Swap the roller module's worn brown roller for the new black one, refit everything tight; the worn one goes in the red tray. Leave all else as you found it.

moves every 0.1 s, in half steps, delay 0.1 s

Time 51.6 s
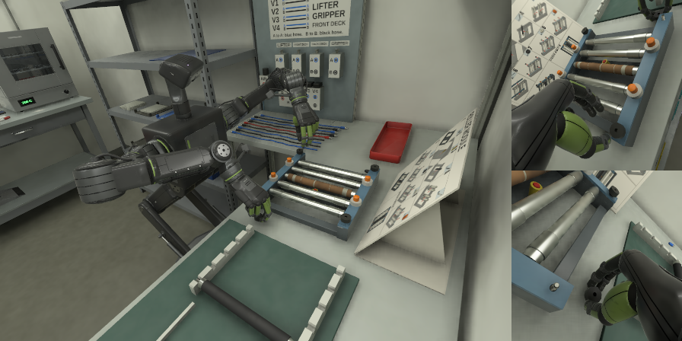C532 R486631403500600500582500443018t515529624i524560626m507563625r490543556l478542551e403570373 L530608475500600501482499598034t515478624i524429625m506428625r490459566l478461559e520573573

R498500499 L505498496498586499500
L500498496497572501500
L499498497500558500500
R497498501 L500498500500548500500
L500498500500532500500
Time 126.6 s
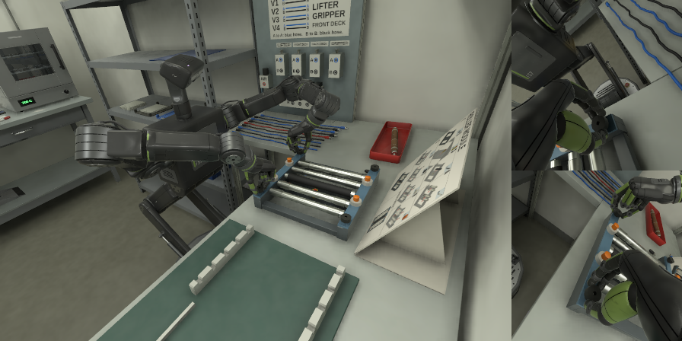C532 R488618421500600501560499580018t516529624i524562625m507563625r490542556l478541551e405553383 L528618477500600500585500447018t513470624i524438625m507436625r490457556l478458551e530573532

Rt500513497i498493498m500494498r500501499 Lt500488497
R499498502500494500500t500506499i499497499m500497499r500501500 L498498499500494500500t500494498i500503499m500504498
R499498502500480500500t500499500i500501500m500501500r500499500 L496498498500482500500t500501500i500499500m500499500
R500498500500446500500t500498500i500503500m500502500r500499500 L496500498500454500500t500502500i500497500m500498500
R500498500500410500500t500496500i500504500m500504500 L496500498500428500500t500504500i500495500m500496500e500500547
R499500502499394502500t499494500i500508500m500507500r500499502l500499501 L500498500500416500500t500506500i499492500m500494500r500501502l500501502
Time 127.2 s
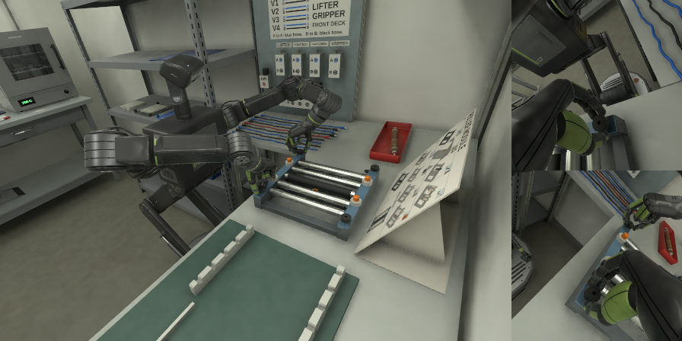C532 R489618421500600500535500594023t516527625i524565626m507565625r490542556l478541551e410557381 L527618477500600500595500470023t514472624i524436625m507434626r490457556l478458551e531574535

R496498503499392502500i500506500r500499503l500499503 L499498502500414500500t501505500i499493500m499496500r500503504l500501503
R496498503500392500500t499498500r500501505l501497504 L498498504498414499500i499496500r500502506l501502506e489498576
R496498503500390500500m500501500r500500506l501499505 L498496504498414499500r500501504l500501504
R497498501499390502500t500501500i499500500e583512553 L496496503498414499500t501500500i500501500
R500498500499390502500r500498503l500500503 L497498501500414500500r500500502l500500502
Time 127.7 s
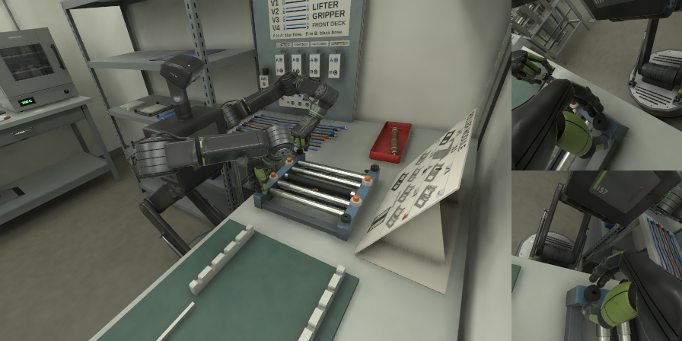C532 R489618421501600501438500579034t515522625i524571625m507571625r490541563l479539556e433566387 L528618477500600500588500548034t514477624i523429625m506429626r490459562l478461556e529574554

R499498502499390502500r500500502e557494555 L497498501500414500500e473496569
R497498501497392501500r500500502l500500502e538460565 L497498501498416499500r500500502
R496498498497392501500e519442567 L496496500498416499500r500500502l501500502
R495496497497392501500e508454549 L496496500500414500500r500500502
R496496498499392502500e497462532 L496496498500416500500
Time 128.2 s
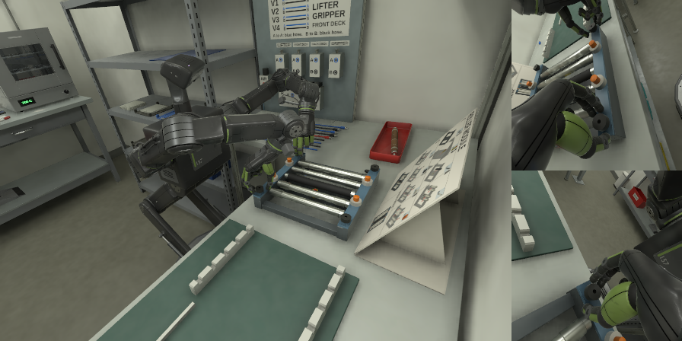C532 R489618422500600500401500488033t515523625i523571625m507571625r490540566l478539559e445560402 L528618477500600500526500597033t515477624i523429625m506429626r490460565l479461559e521573571

R496498498500394500500e484460521 L496498498500418500500
R498498499500398500500 L496498498500418500500
R498498499500400500500 L496496500500420500500e492480494
R498498499500398500500e462482478 L498496499501420498500e510494481
R498498499500396500500e451478472 L499498497501416498500e515486463
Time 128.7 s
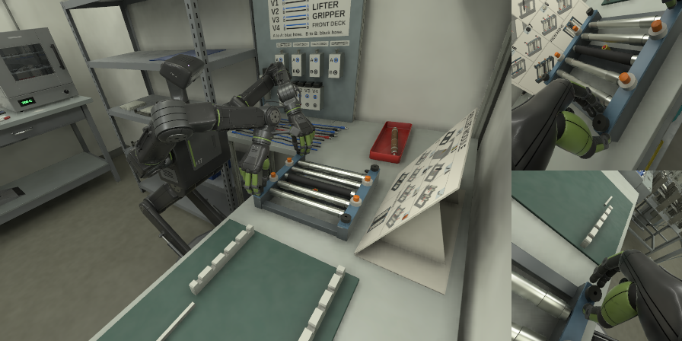C532 R489618421500600500454500411033t515523625i523571625m507571625r490540566l478539559e440552405 L527618477500600500452500588033t515477624i523429625m506429626r490459566l479461559e516566575

R497498501500394500500e438474472 L499496497500412500500
R496500500502392501500 L498496499500412500500
R496498500502392501500 L496496498501412498500
R496498500500392500500 L496498498501412498500e491438409
R497500501500392500500 L498498499502414501500
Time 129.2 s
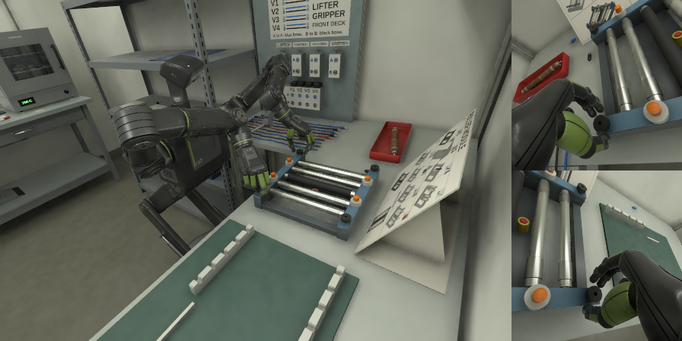C532 R489618421500600500552500414033t515523625i523571625m507571625r490540566l478539559e424550393 L527618477500600500403500525033t515477624i523429625m506429626r490459566l479461559e517556560

R497500501502392501500 L500498500502414501500e487456409
R498500499502398501500 L498498499502418501500
R498498499503406499500 L497498501500424500500
R500498500503424499500 L499498502500438500500
R500498500501458498500 L499498502501466498500
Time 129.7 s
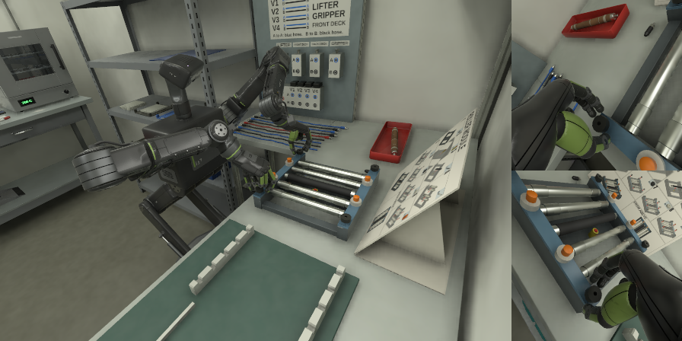C532 R488618421500600499600500492033t515523625i523571625m507571625r490540566l478539559e405564376 L527618477500600500412500452033t515477624i523429625m506429626r490459566l479461559e514546538

hold
hold
hold
hold
hold
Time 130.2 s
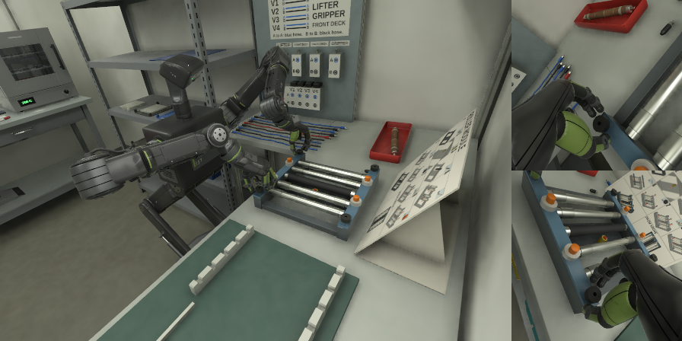C532 R488618421501600499600499503033t515523625i523571625m507571625r490540566l478539559e402568374 L527618477501600500417501444033t515477624i523429625m506429626r490459566l479461559e514545534

R497500501
hold
hold
R499498502t500504500i500496500m500496500 Lt500497500i500503500m500504500
R499500502t500506500i500495500m500495500 Lt500496500i500505500m500505500
Ri500495500m500495500 L499500502t500496500m500505500
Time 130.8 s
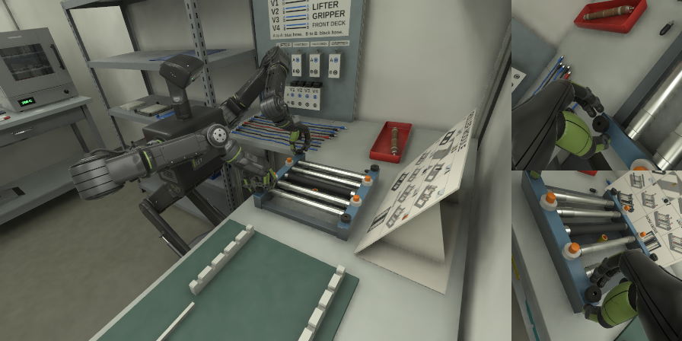C532 R488618421501600500600499503032t515523625i523570626m507570625r490540566l478539559e402568374 L527618477500600500417501445032t515477624i523430625m506430626r490459566l479461559e514545534

Rt500505500i500495500m500494500 Lt500496500i500505500m500506500
Rt500500499i500495500m500494500 Lt500497500i500505500m500505500
Rt500499500i500494500m500494500 Lt500501500i500505500m500506500
Rt500504499i500498499m500498499 Lt500499500i500501500m500502499
Rt501511498i500497499m499497498r500500498l501500499 Lt500493498i500502499m500503498r500500499l500500499
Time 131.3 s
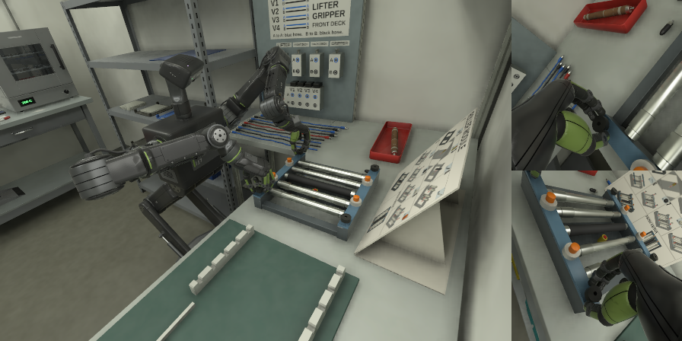C532 R489618421501600500600499503022t515526624i524563626m507563626r490540566l478539559e402568374 L528618477501600500417501445022t515473624i524437626m506437626r490459566l479461559e514545534

Rt501517496i499496498m499496497r500500497l501500497 Lt501486497i499504498m500505497r500500497l500500497
Rt502517495i499494498m499494497 Lt501484496i499506498m500507497
R499498502500502500500i499493498r500500497l501500497 L499498502500502500500t501486496r500500497l501500497
R499498502500530500500t502515496m500493498r500500497 L499498502499524502500i499507498m500508497r500500497l501499498e499498520
R499498502500568500500t502513497m500494498l500500498 L499498502499554502500l501499498
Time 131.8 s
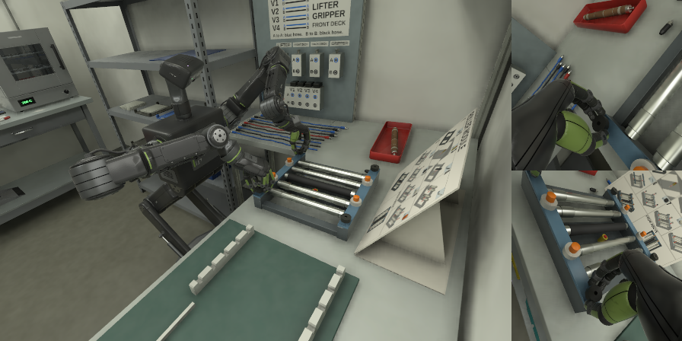C532 R488618421501600500600499502019t515529624i524563625m506563625r490540563l479539556e402568374 L527618477500600500416501445019t515471624i524437625m506437625r490460563l479461556e514545534

R501498503500592500500t501510497i499494498m500495498r500500497l500500498e552440543 L499498502500572500500r500500497l500500498
R501498503500602500500t501511497l500500498 L499498502500580500500
R500496500497608501500t502513497i499493498m500494498r500501497l500501498 L499498502500586500500r500499497l500500498
R500496500497612501500t503514496l500501498e586448577 L499498502500588500500e510546593
R500496500498612499500t503515496i498493498m500493498 L499500502499588502500
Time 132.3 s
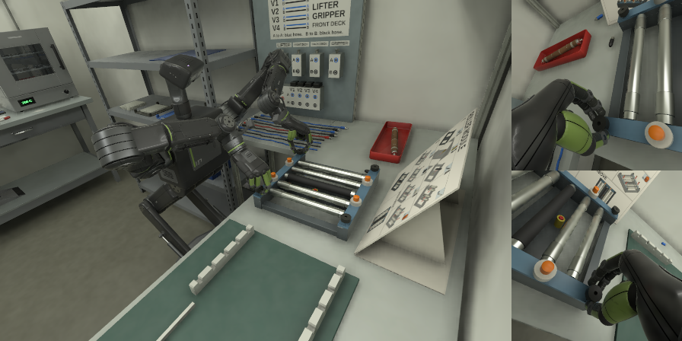C532 R488619421500600500570500428019t514529624i524563625m506563625r490540559l479540553e417555386 L527618477500600501400500508019t516472624i524437625m507438625r491459559l479460553e517551552

R500496500498610499500r500501499l500501499 L497500501499586502500r499499498l500499499
R500496500499610502500t504516496e570490564 L497500501498586499500e503564576
R498496499500612500500m500493497r499501499l500501499 L497500501500588500500
R498496499500612500500 L497500501499588502500r500499499l500499499
R498496499500610500500e546516533 L498500499499586502500
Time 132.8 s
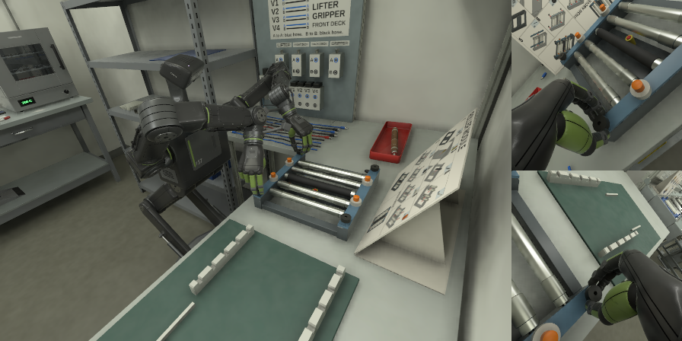C532 R488619421500600500474500404019t514529624i523563625m506563626r490542557l478541551e436549403 L527618477501600501438500578019t517471624i524437625m507438625r490458556l478459552e518567572

R498498499500610500500t504515496i499492498r500501499 L500500500499586502500e512548511
R498498499500610500500 L499500502499588502500
R499496497501612498500 L499500502501588503500
R499498497501612498500e506514489 L500500500502588501500
R498498499501610498500 L498500499502588501500t498488497i499508498
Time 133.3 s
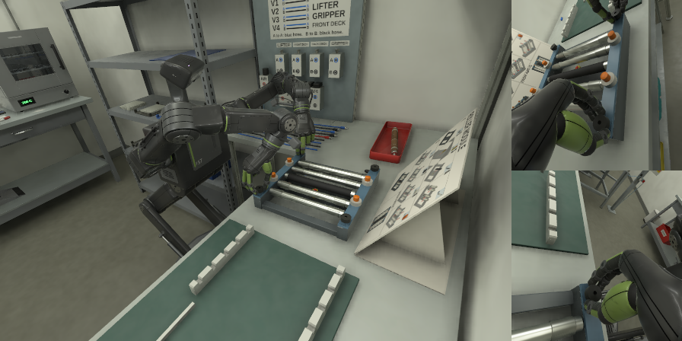C532 R488618421500600499404499473019t515529625i524563626m506563626r490543556l478542551e445555407 L527618477501600500515500599019t517471624i524436625m507438625r490457556l478458551e522578574

R498498499501610498500e480520456 L497500501501588503500
R499498497503612499500e465530434 L499500502501588503500
R498498499504612497500 L498500499502588501500
R498498499501612498500 L497500501502588501500e522498424
R498498499501612498500e423498441 L497500501502588501500
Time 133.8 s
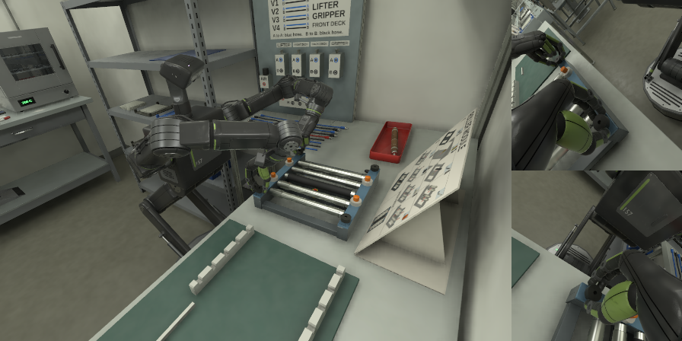C532 R488618421499600499428500569018t515529625i524563626m506562625r490543556l478542551e438559396 L528618477501600499582500557018t517470624i524436626m507437625r490457556l478458551e529579559

R498498499502612496500 L497500501502588501500
R498498499502612496500e404494451 L498500499503588499500e507490418
R498498499501612498500e403494460 L497500501503588499500
R498498499502610496500e406492473 L497500501504588500500e498484427
R497498501502590496500e427484489 L500500500504572502500e491474443
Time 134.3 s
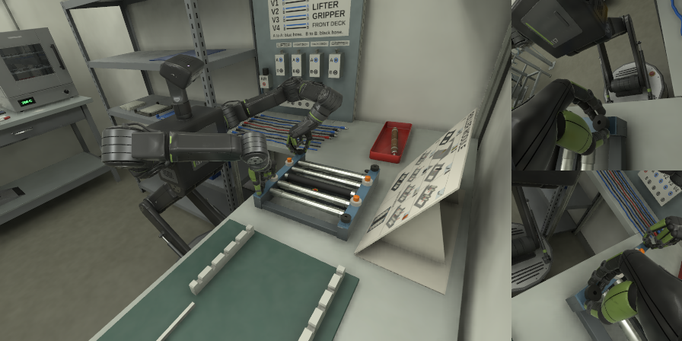C532 R488618421499600499523501597018t515529625i524563626m506562625r490543556l478542551e415556384 L527618477500600498598499478019t516470624i524437625m507437625r490457556l478458551e532577539

R497498501502548496500 L500498500502538501500
R499498502
hold
hold
L499498502500500500500
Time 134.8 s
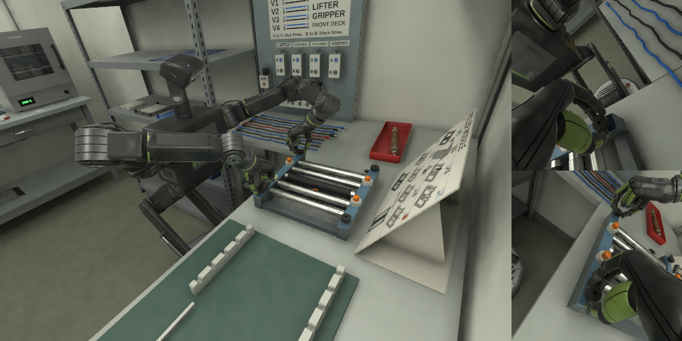C532 R488618421500600501560499580018t515529625i524563626m506562625r490543556l478542551e405554382 L527618477499600499585500447019t516470624i524437626m507437625r490457556l478458551e531574532

hold
hold
hold
R499498502500494500500t502510497i499494498m500496498 L498498499501492498500t499492498i499506498m500505498
R499498502500480500500t500502500i500499500m500499500 L498500499503480499500t500498500i500501500m500501500
R499498502499446502500t500498500i500502500m500502500 L498500499503454499500t500502500i500498500m500499500
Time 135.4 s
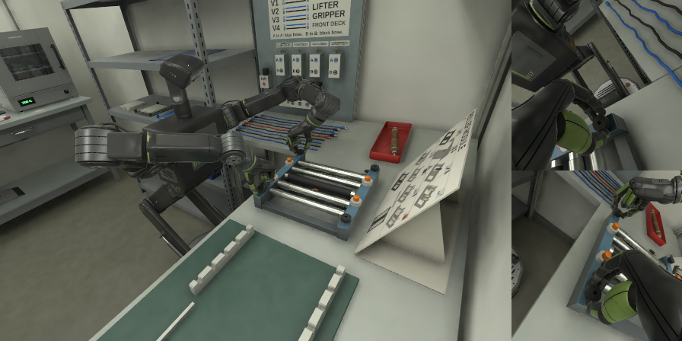C532 R488618421500600501559499581019t515529625i524563626m506562625r490543556l478542551e406554382 L527618477500600499586500449019t515471624i524437626m507437625r490457556l478458551e531574532

R497498501499410502500t500497500i500504500m500504500 L500500500500428500500t500503500i500496500m500497500e499498549
R499500502500394500500t500494500i500506500m500507500r500500501l500500501 L499500502500416500500t501506500i500493500m500492500r500500501l500500501
R499498502500392500500i500506500m500508500r500500503l500499504 L498496504500412500500i499494500m500492499r500500503l500502504
R497498501500392500500i500504500m500505500r500499504l501497504 L496496503500412500500t500503500m500495499r500503505l500501503e489500576
R497498501500392500500i500501500r500498506l500499504 L496496503498414499500i499499500m500499500r500502506l501502505
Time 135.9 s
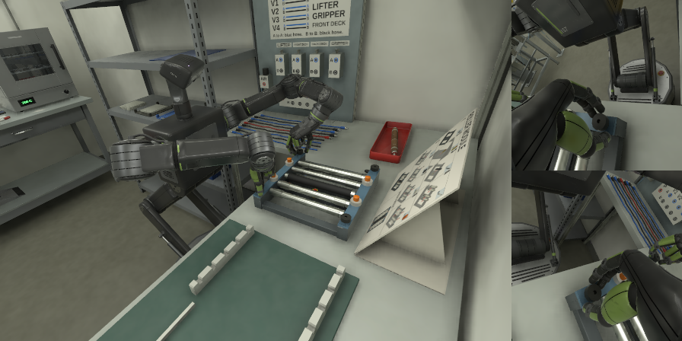C532 R489618421500600500485500599031t515523625i524570626m506570625r490543557l478541552e424564382 L528618477500600500600500509032t516476624i524430626m507429626r490458557l478459552e530574545

R497498501499390502500m500499500r500499504l500500502e581510552 L496498500498414499500m500501500r500501503l500500503
R497498501499390502500m500499500r500501503l500500502 L497498501499414502500i500501500r500500502l500500503
R499498502499392502500t500501500r500500502e555494554 L497496501499414502500r500500502l500500502e473498569
R498498499497392501500r500500502l501500502e538462565 L496496500500414500500
R496496498498392499500e520442565 L496496500498414499500r500500502
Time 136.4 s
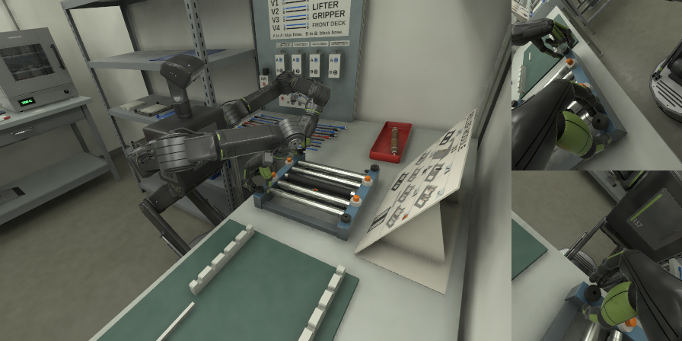C532 R489619421500600501408499538034t515522625i524571626m506571625r490542563l478539557e443567395 L528618477500600500562500579033t515477624i524429626m507429625r490460563l478460558e525574565

R496496498498392499500r500500502l501500502e506450548 L496496500498414499500r500500502l501500501
R498498499498392499500r500499501e496454538 L496496498500416500500r500500502
R497498496500394500500r500499501e486460522 L497498496500418500500
R496498498499398502500 L496498498500418500500l500501501
R498498499500402500500l500500501 L496496498500420500500e494480494
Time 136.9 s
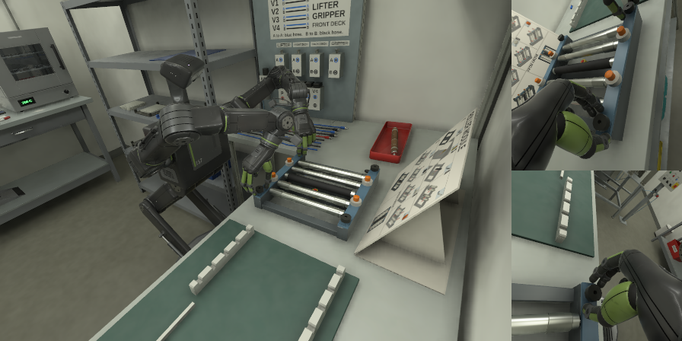C532 R488618421500600500419500442033t515523625i524571626m506571625r490541566l479539559e444554406 L528618477500600500487500599033t515477624i524429626m507429625r490460566l479460559e517569576

R498498499500400500500 L496496498500418500500e511496479
R498498499500394500500e451480472 L498498499500416500500e515486463
R497498501502392501500e438472472 L498498499501414498500
R497498501502392501500 L498496499501412498500
R496498500500392500500 L496496498500412500500
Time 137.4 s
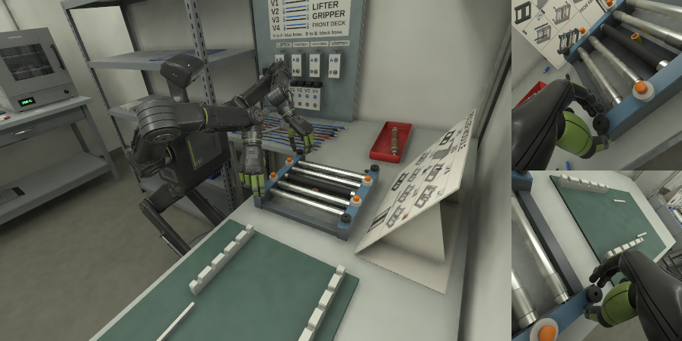C532 R489618421500600500503500400033t515523625i524571626m506571625r490540566l479539560e432548400 L528618477500600500421500562033t515477624i524429626m507429625r490460566l479461560e518562568

R496500500500392500500 L499496497502414501500
R497500501502392501500 L498498499502414501500e488446408
R497500501503392499500 L498498499503412499500
R498498499503398499500 L500496500503416499500
R498498499503406499500 L497498501500424500500
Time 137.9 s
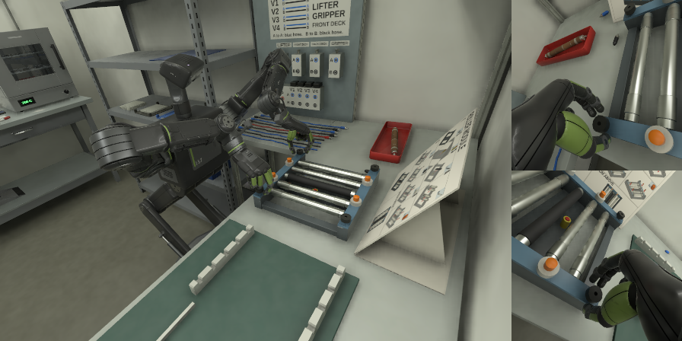C532 R488618421500600499587500451033t515523625i524571626m506571625r490540566l479539560e412558381 L528618477500600500401500485033t515477624i524429626m507429625r490460566l479461560e516548545

R500498500503424499500 L499500502500438500500e490488447
R500498500501460498500 L499498502500468500500
hold
L498498504500500500500
R499498502502500501500
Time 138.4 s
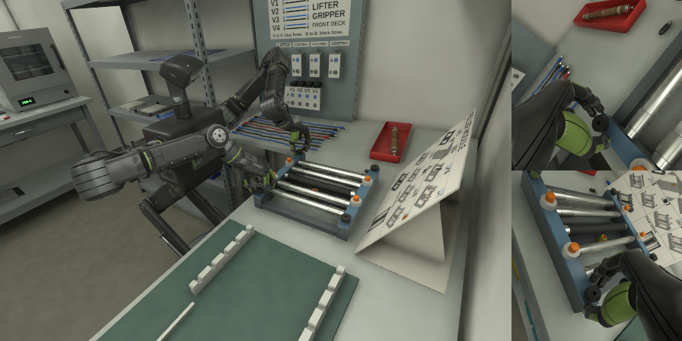C532 R488618421501600499600499503033t515523625i524571626m506571625r490540566l479539560e402568374 L527618476500600500417500445033t515477624i524429626m507429625r490460566l479461560e514545534

R500500500
hold
Rt500506500i500493500m500495500 Lt500496500i500506500m500505500
hold
Rt500506500i500493500m500495500 Lt500496500i500506499m500505500
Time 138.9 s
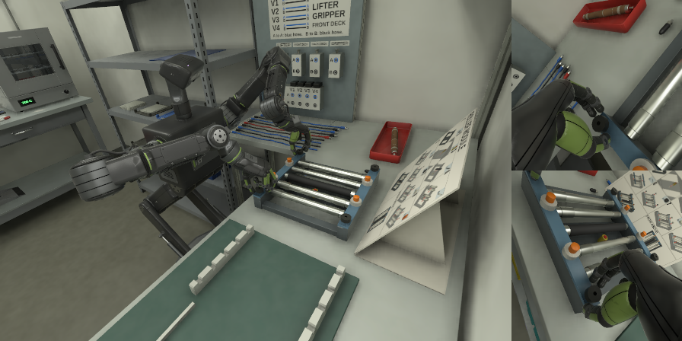C532 R488618421501600500600499503030t515524625i524570626m506570625r490540566l479539560e402568374 L527618476500600500417500445031t515477624i524431626m507430625r490460566l479461560e514545534

R499500502t500501500i500493500m500495500 Lt500497500i500506499m500505500
R499500502t500500499i500493499m500495500 Lt500497500i500505500m500505500
Ri500497499m500495500 Lt500497500i500499500m500502500
R497498501499514502500t500506499i499496499m500499499 L499500502500510500500t500498500i499500500
R497498501499550502500t501512497i499495498m500498498r500500499l500500498e521462520 L497500501500538500500t500492498i499503499m499503499r500500498l500500498
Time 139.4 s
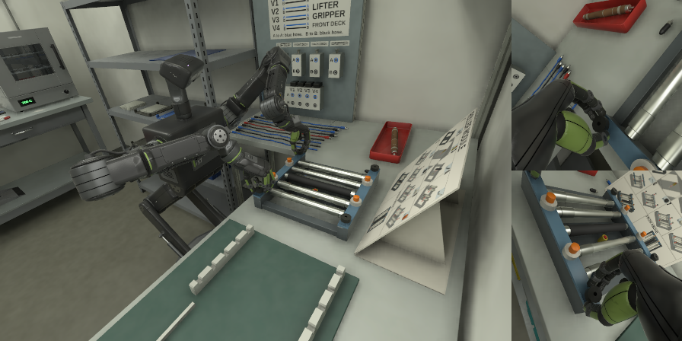C532 R489619421501600500600499503021t515526625i524561626m506562626r490540566l479539560e402568374 L528618477500600500417500445021t515473624i524437626m507436626r490460566l479461560e514545534

R496498503500580500500t501517496i498492497m500495497r500500497 L499498502500564500500t501487496i499506498m499506497r500500497l501500497
R499498502498598499500t502516496i498490497m499492497l501500497 L498498504500578500500t501487496i499507498
R500498500498606499500r500500497e578438562 L499500502500584500500t500486496i499507498m500507497r500500497l501499497e512532585
R500496500498610499500r500500497l501501497 L499498502499586502500r500500497
R498496499500610500500m500493497r500500497 L499498502499588502500m500506498l500500498
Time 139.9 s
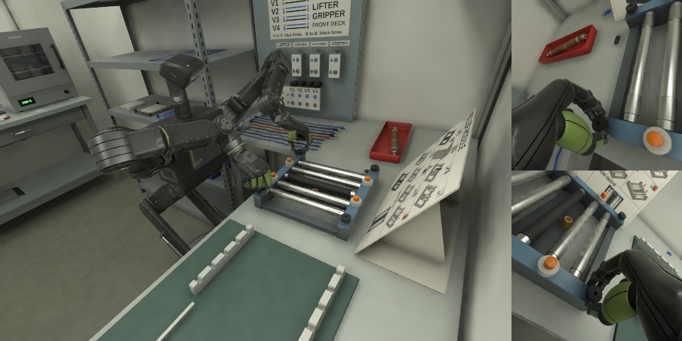C532 R488619421500600500577500436018t515529624i524561626m506563625r490540563l479539557e415556384 L527618476500600501400500499018t517471624i523438625m506437625r490460563l479461557e517550549

R498498499500610500500r500500497l500500498e579472573 L499500502498588499500t499487496r500500497l500500498e506560591
R498498499497610501500r500500497l500500498 L499500502498588499500
R497496501497610501500 L499500502500588500500t498486496r500499497l500499498
R498496499500610500500r500501498l500501498 L501500503500586500500
R498498499500608500500e546512538 L500500500499586502500e500548538
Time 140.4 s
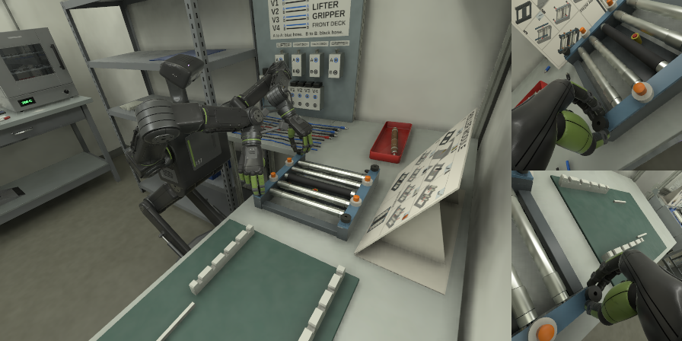C532 R488619421500600499484499401018t515529624i524561626m506563625r490540559l479540553e435550402 L527618477500600501432500573018t517471624i523438625m506437625r490460559l479460553e519566571

R498496499498606499500 L502500501499584502500r499499499l500499498
R498496499498606499500r499501499l500501499 L502500501499584502500
R498498499501608498500 L502500501500586500500
R498498499501608498500e510516494 L502500501500588500500r500499499
R498498499500608500500t503515496r500501499l500500499 L503500499499588502500
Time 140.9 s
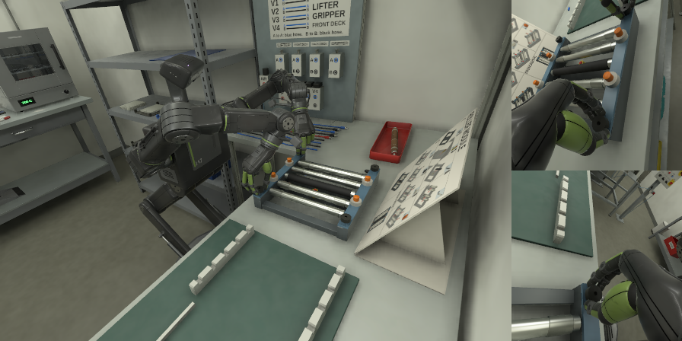C532 R488619421500600500407499462018t515529624i524561626m506563625r490542557l478542552e445555407 L527618477501600501505499600018t516471624i523438625m506437625r490458557l478459551e521576575

R499498502498610499500 L503500499499588502500e527504449
R500498500501610498500e473516452 L501500498499588502500
R500498500501610498500e457524432 L501500498500588500500t497487497r500499499
R498498499501610498500 L501500498502588501500
R498498499501610498500 L501500498502588501500
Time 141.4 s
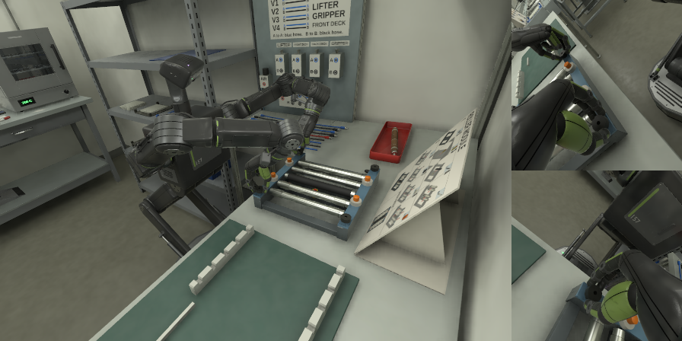C532 R488619421499600500420500560018t516529624i525561626m506564625r490542556l478542551e440559397 L527618477501600499577500564018t516470624i523437625m506437625r490458556l478459551e527577561

R500498500499610497500e417494447 L499500497502588501500e517498416
R498498499499610497500 L499500497502588501500
R498498499499610497500e404488458 L499500497502588501500e508496421
R498500499499610497500e405490466 L499500497502588501500
R498498499499606497500e410490477 L497500496502586501500e496482435
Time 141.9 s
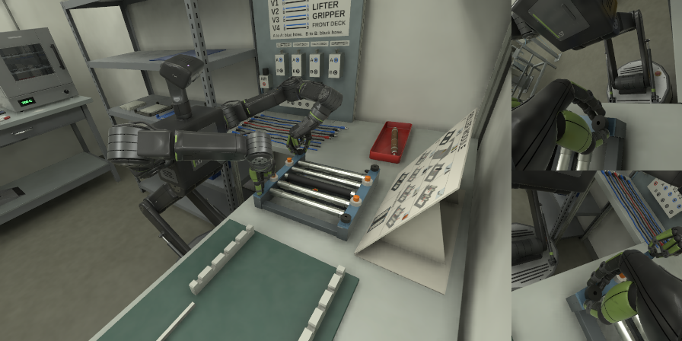C532 R488619421499600500511500599018t516529625i525561626m506563625r490542556l478542551e418556385 L528618477500600499599500488018t515470624i523437625m506436625r490457556l478459551e532577541

R498498499500572496500 L496500498502558501500e491476457
R497498501500528496500 L496498498500524500500
hold
R500498500
Rt500512497i498491497m500494498r500501500 Lt498489497m500506498
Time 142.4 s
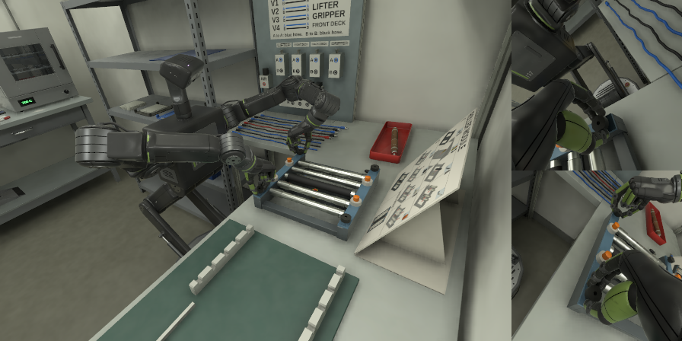C532 R488619421500600501560499580018t516529625i524561626m506563625r490542556l478542551e405554382 L528618477500600499585500447018t515470624i523438625m506436625r490457556l478459551e531574532

R498498499500494500500t500505499i499496499m500497499 L496500498503494499500t499496499i500503499m500503499
R498498499500486500500t500499500i500501500m500501500r500499500 L496500498503486499500t500501500i500499500m500499500
R498500499498452499500t500497500i500503500m500503500r500499500 L496500498500460500500t500503500i500497500m500497500
R497500501498414499500t500496500i500504500m500505500 L496500498500432500500t500504500i500495500m500495500e501500546
R499500502499396502500t499493500i500510499m500508500r500499504l500499503 L500498500500418500500t500506500i500493500m500494500r500502504l500500502
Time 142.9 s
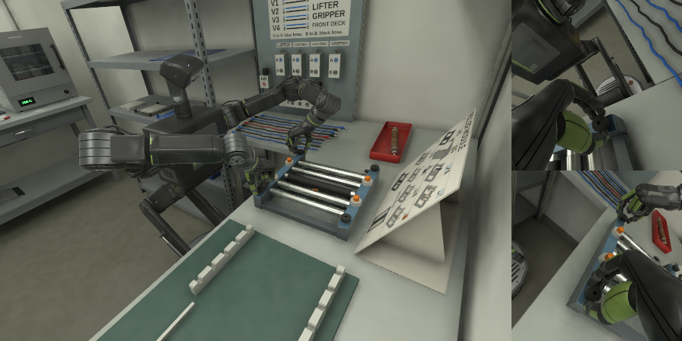C532 R488618421501600500546500589022t517527625i525564626m506565625r490542556l478542551e409557381 L527618477500600500592500460022t515472624i524436625m506434625r490457556l478459551e531574534

R499498502499392502500t499496500i499509499m500505500 L499496502500414500500t500504500i500493500m500496500l500501503e495500570
R498498504502390501500i499506499m500502500r500498504l501498506 L498498504500412500500i500496500r500502507l501502506
R498498504502390501500t499501500i499500500r500499505l501500504 L496498503498414499500i500499500l500501503e486502578
R496498503499392502500i500498500l500500503 L497498501497414501500i500501500r500500504
R497498501497392501500i500498500r500501503l500500502 L497496501497414501500r500500502l500500502e477498574
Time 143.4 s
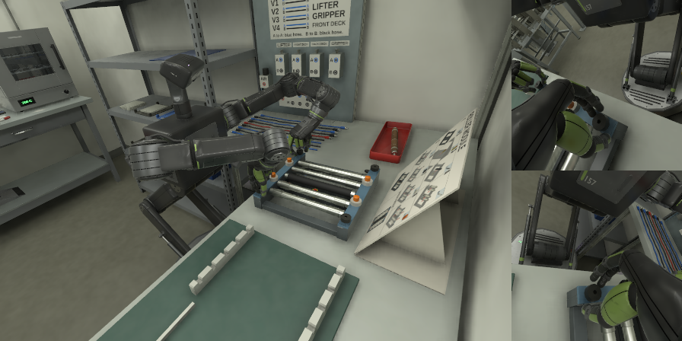C532 R489619421500600501450499587035t515522625i524573625m506571625r490540561l478540556e432567386 L528619477501600500593499538034t515477624i524428625m506429625r490460562l478460556e529574553

R497498501497390501500r500500502e558498553 L497496501500414500500r500500502
R497498501497390501500i500499500r500500502e541464564 L496496500500414500500r500500502
R496498498497390501500l500500501e524440569 L496498500500414500500l500500502
R496496498497392501500e510448553 L497496501500414500500
R496496498500394500500e497454539 L496496498498416499500l501500501
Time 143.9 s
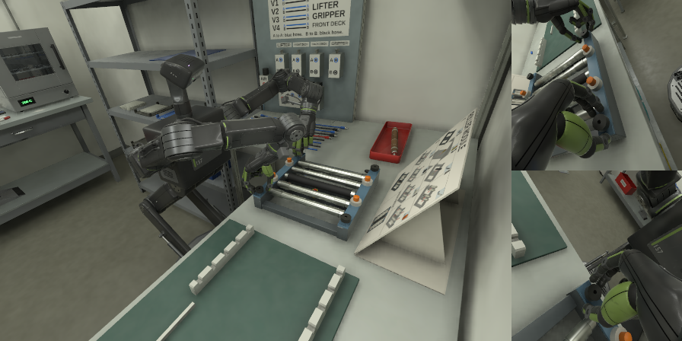C532 R489619421500600500400500502033t515523625i524571625m506571625r490540566l478540558e445561401 L528619477500600500536500593033t515477624i524429625m506429625r490459566l478460558e522573571

R496498498500394500500l501499501e487460525 L497496496498418499500
R498498499500396500500 L496498498500420500500
R498498499500400500500e475480491 L496498500502420501500e491476495
R498500499500400500500 L496498498502418501500e508492481
R497498501500396500500 L499496497501416498500e516488465
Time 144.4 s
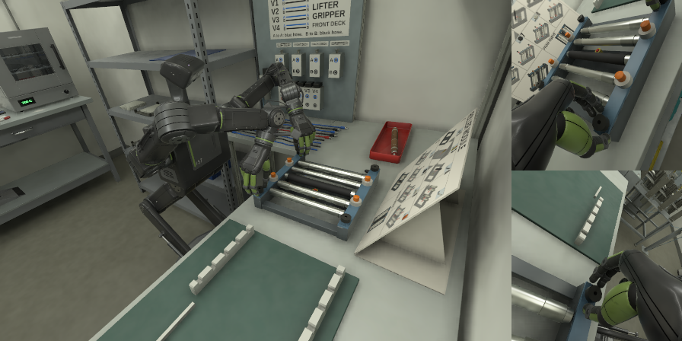C532 R489619421500600500443500418033t515523625i524571625m506571625r490540566l479539560e441552405 L527618477500600500461500592033t515477624i524429625m506429625r490459566l479460559e516566576

R497498501500394500500e442472472 L499496497501414498500
R496498500500392500500 L496496498501414498500
R496498500502392501500 L497496501501412498500
R497500501502392501500 L498498499500412500500
R498500499500392500500 L499498497500412500500e488448408
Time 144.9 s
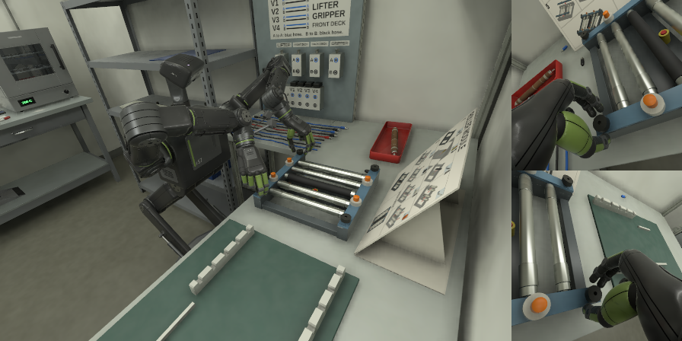C532 R488618421500600500539500408033t515523625i524571625m506571625r490540566l479539560e425550393 L527618477500600500407500536033t515477624i524429625m506429625r490459566l479460559e518556561

R497498501500392500500 L498498499502414501500
R497498501502396501500 L497496501502418501500
R498498499503404499500 L497498501502422501500e488476424
R498500499503418499500 L499500502501432498500
R500498500503452499500 L499498502501460498500
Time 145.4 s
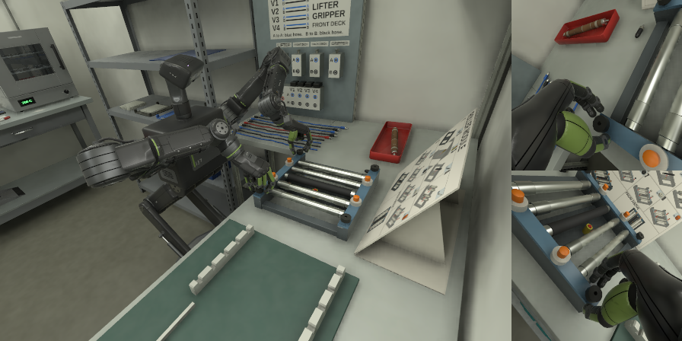C532 R488618421500600499598500481033t515523625i524571625m506571625r490540566l479539560e406564376 L527618477500600500408500460033t515477624i524429625m506429625r490459566l479460559e515546538

L499498502
R501498503500498500500
hold
hold
Rt500507500i500495500m500495500 Lt500495500i500505500m500505500
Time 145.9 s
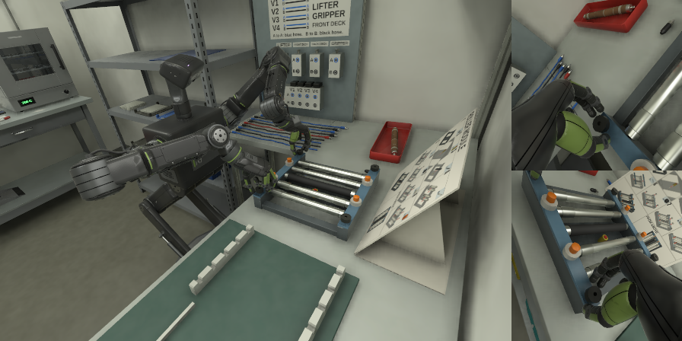C532 R489618421501600500600499503033t515523625i524571625m506571625r490540566l479539560e403568374 L527618477500600500417500444033t515477624i524429625m506429625r490459566l479460559e514545534

R497500501
Rt500507500i500494500m500495500 L499500502t500495500i500505500m500505500
Rt500501499i500494500m500495500 Lt500495500i500505500m500505500
Ri500494500m500495500 Li500505500m500505500
Ri500496500m500500499 Lt500501500i500505500m500500499
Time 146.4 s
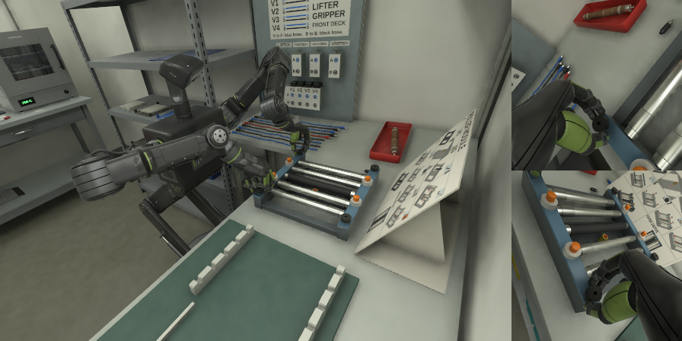C532 R488619421501600500600499503021t515528625i524564626m506565626r490540566l479539560e403568374 L527618477500600500417501445021t515472625i524436625m506435626r490459566l479460559e514545534

Rt501511498i499497499m500497499r500500499l500500499 Lt500495499i499502500m500502499
Rt502519495i499495497m500494497r500500497l500500497 Lt501487496i499504498m500505498r500500498l500500499
Ri499495498l501500497 Lt502480494i499506497m500509497r500500497l500500497
Rt501516496i499494498r500500497 Lt502485496i499506498m500507498
R499498502500508500500t501515496r500500497l501501497 L499498502500506500500m499508497r500500497l501500498
R499498502500542500500e516468517 L499498502500534500500r500500497l501499498
